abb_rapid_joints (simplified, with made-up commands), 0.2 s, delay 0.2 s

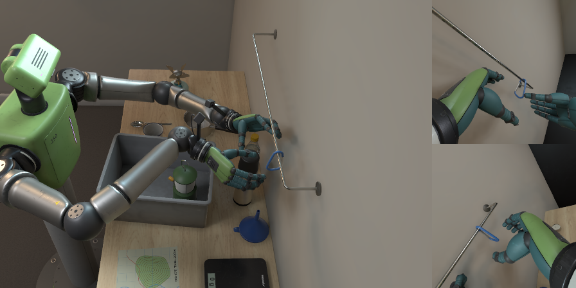R joints 106 25 -88 84 -154 78 -20, 759 -112 490, 91 36 -20, 37 -93 0, 69, tips 15 6 124, 21 90 126, 4 90 125, -12 87 122, -28 89 109. L joints 76 24 -59 71 -139 -5 -97, 752 4 468, 32 -95 0, -72 -24 -65, 96, tips 15 12 123, 21 -103 125, 4 -107 125, -13 -107 122, -28 -105 102. Camera 725 -843 1332, -8 68 -73, 98 18 6
T_ROB_R: MoveAbsJ [106.2,25.3,-88.1,83.9,-154.4,78.2,-19.9], v10, fine, tool0;
T_ROB_R: g_MoveTo 68.9;
T_ROB_R: Set_thumb [15.0,6.1,124.4];
T_ROB_R: Set_index [20.9,90.4,125.6];
T_ROB_R: Set_middle [4.4,89.5,125.2];
T_ROB_R: Set_ring [-12.2,87.5,121.5];
T_ROB_R: Set_little [-27.6,88.5,109.0];
T_ROB_L: MoveAbsJ [75.9,24.1,-58.9,70.6,-138.7,-4.9,-96.7], v10, fine, tool0;
T_ROB_L: g_MoveTo 96.0;
T_ROB_L: Set_thumb [15.2,12.1,123.1];
T_ROB_L: Set_index [20.9,-102.9,125.1];
T_ROB_L: Set_middle [3.7,-106.7,124.9];
T_ROB_L: Set_ring [-12.6,-106.8,121.8];
T_ROB_L: Set_little [-27.9,-104.6,102.1];

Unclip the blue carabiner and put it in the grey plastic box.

T_ROB_R: MoveAbsJ [106.2,20.5,-90.8,74.8,-154.1,73.2,-19.3], v200, fine, tool0;
T_ROB_R: g_MoveTo 53.3;
T_ROB_R: Set_thumb [15.1,11.7,124.4];
T_ROB_R: Set_index [20.9,79.5,125.6];
T_ROB_R: Set_middle [4.4,81.0,125.2];
T_ROB_R: Set_ring [-12.2,81.0,121.6];
T_ROB_R: Set_little [-27.7,81.3,109.2];
T_ROB_L: Set_thumb [15.4,11.9,122.8];
T_ROB_L: Set_index [21.2,-106.7,123.6];
T_ROB_L: Set_ring [-12.6,-106.9,121.7];
T_ROB_L: Set_little [-27.8,-105.0,101.7];
